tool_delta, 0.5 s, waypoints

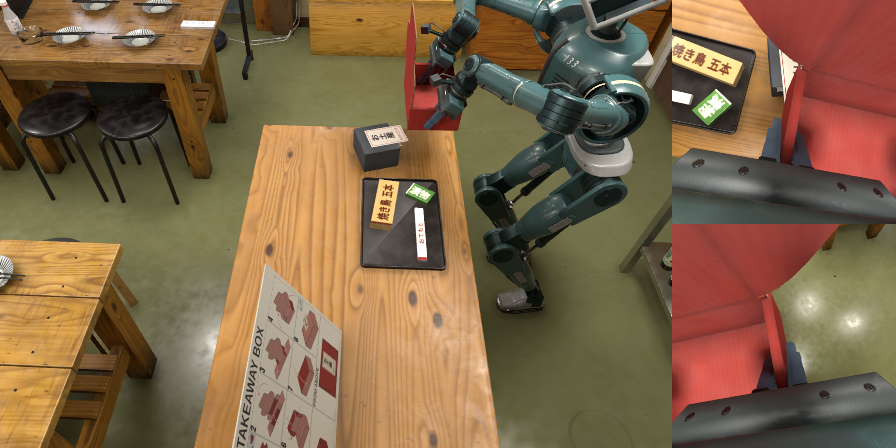R 266 948 1388, -49 87 2, 4 0 100, 9. L 261 947 1168, -50 87 2, 4 0 100, 9. Base. Camera 1940, 0 77 64, 100 0 0

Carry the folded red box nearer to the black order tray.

R500502500499501500497 L499500499499499500497 B501511500
